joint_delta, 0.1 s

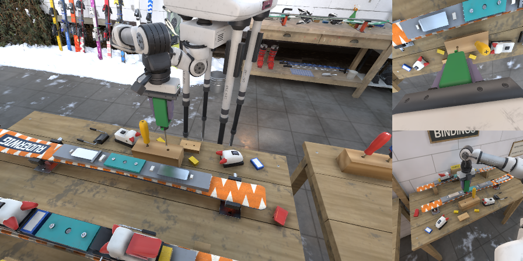R joints 31 115 -75 96 -63 101 49, 677 183 248, 0 0 -100, 38 -93 0, 42. Torso joints 603. Base. Camera 1003 531 604, -61 -41 -67, -58 82 3

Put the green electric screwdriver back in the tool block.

R504494497517499491509490 B500500500
